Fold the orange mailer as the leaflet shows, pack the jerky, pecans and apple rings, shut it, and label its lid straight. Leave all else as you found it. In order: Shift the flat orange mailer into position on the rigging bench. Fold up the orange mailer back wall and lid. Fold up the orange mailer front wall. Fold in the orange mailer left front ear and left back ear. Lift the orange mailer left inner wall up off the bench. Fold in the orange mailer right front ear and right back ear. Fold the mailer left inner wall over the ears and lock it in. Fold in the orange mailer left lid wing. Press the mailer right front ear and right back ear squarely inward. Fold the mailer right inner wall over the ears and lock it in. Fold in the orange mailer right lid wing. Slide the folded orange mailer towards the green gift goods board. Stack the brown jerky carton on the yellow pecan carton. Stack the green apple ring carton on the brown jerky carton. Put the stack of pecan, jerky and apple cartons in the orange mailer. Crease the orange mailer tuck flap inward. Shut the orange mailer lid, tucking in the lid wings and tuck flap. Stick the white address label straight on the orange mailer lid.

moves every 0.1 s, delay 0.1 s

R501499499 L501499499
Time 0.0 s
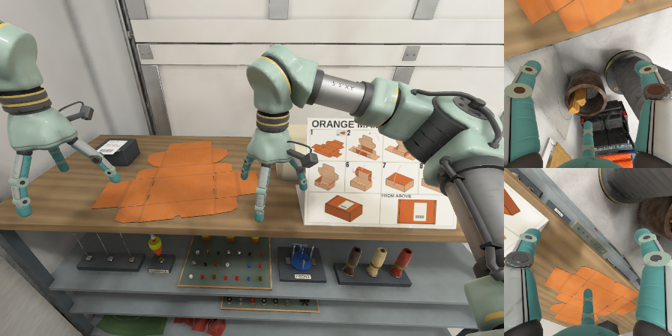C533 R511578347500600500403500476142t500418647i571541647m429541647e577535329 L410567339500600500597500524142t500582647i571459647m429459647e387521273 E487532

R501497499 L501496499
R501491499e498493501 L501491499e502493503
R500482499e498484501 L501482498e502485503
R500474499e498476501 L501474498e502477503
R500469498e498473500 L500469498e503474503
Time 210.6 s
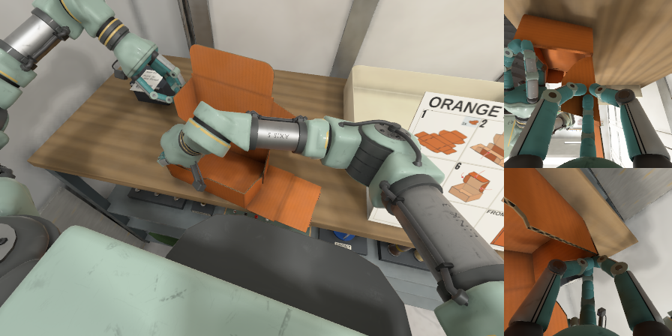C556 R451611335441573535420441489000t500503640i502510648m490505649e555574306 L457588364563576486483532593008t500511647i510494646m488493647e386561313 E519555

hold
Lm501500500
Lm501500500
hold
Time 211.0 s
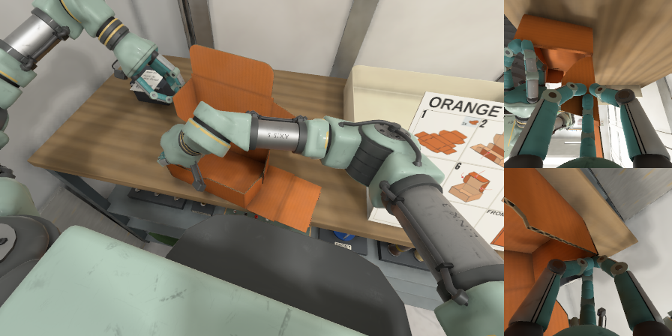C556 R451611335441573535420441489000t500503640i502510647m490505649e555574306 L457588364563576486483532593007t500511647i510494646m489494647e386561313 E519555

Lm501500500
hold
Lm500500499
hold
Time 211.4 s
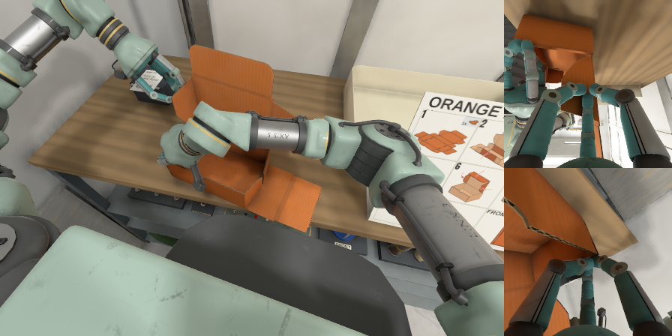C556 R451611335441573535420441489000t500503640i502510647m490505649e555574306 L457588364563576486483532593006t500511647i510494646m491494647e386561313 E519555

R500504498t500501500i483486487m521489486e498498501 L499499499
R499497499499503499500t500488505i497494495m508497493 L492498498
R497490499499506499500t500468508i521508500m484510499 L484496497500500501500
R497483500500507499500t500458507i532513500m470519498 L479495494499499502500
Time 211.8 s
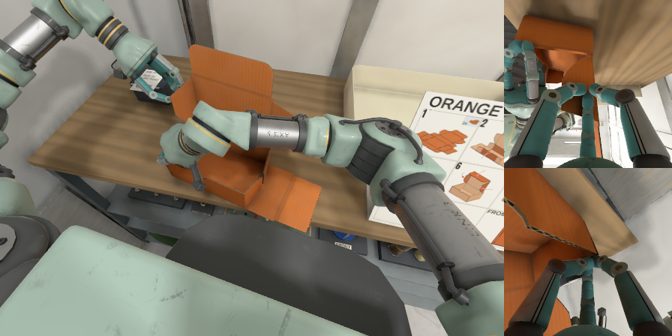C556 R451610334442573535420441491000t500500640i504509647m490504648e554571306 L455587364563576485483532593006t500511647i510494646m490494646e385560312 E519555

R500481499500507500500t500453505i536515500m469519500 L478494490499498504500
R512481495500505500500t500462501 L479493483499496508500
R523478490t500486499 L479492477498495513500
R533478486t500499500e528492501 L479491473498494516500
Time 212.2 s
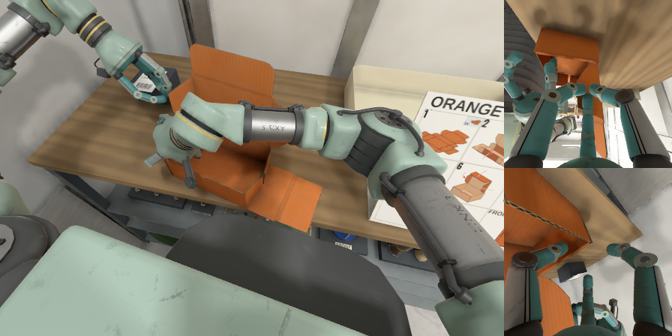C556 R452604334445573539419441496074t500452647i537522647m462522647e554568307 L448586361559579486479532592006t500511647i510494646m490494646e383558308 E519555

R537479484e531495499 L479491472497494517500
R539480483499501500500t500503500e533495498 L480492473498493516500
R541483484497501500500e534502495 L484494475498493516500
R546489485493502500500t500501500e538509492 L496498478499492515500
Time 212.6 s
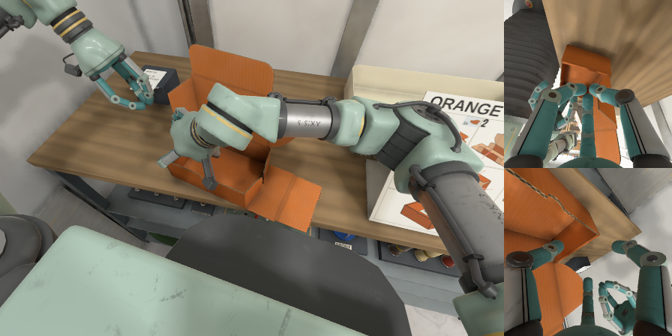C556 R466595329445573540419441498080t500452646i542524646m458524647e569565307 L438583350541590488463528588006t500511647i510494646m490494646e377552301 E519555

R551493486490502500500 L511500482499491515500
R555496486489502501500 L528505487500490514500
R556496487488502501500 L540508491502489513500
R555497486487503501500 L546510493503488512500
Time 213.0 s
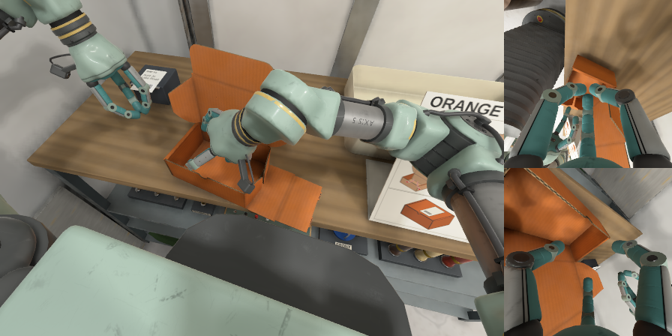C556 R483593324446577533420441506080t500452646i542524646m458524647e582568304 L441584345526596491450522584006t500511647i510494646m490494646e379552305 E519555

R554497486487503501500 L547510493503488512500
R552498487488503500500 L547510493502487512500
R549499489489503498500 L546512493502488512500
R540503493490503494500 L540517494502489510500
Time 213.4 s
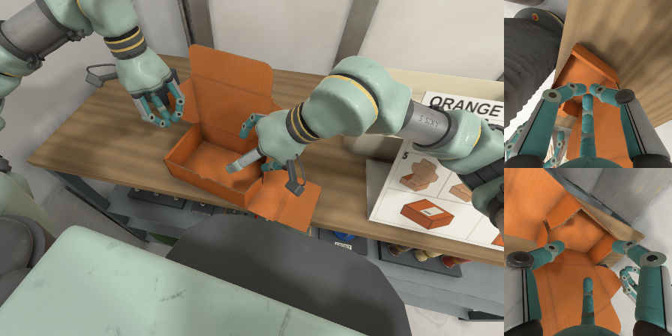C556 R503593319446581523421442518080t500452647i542524646m458524647e600569295 L457589343511599497435510575006t500511647i510494646m490494646e391555318 E519555

R531508497491503490500 L532523495502492508500
R521513502492504486500 L518532496501495505500
R515515505492504483500 L507538497501498502500
R512517506493504481500 L500540498
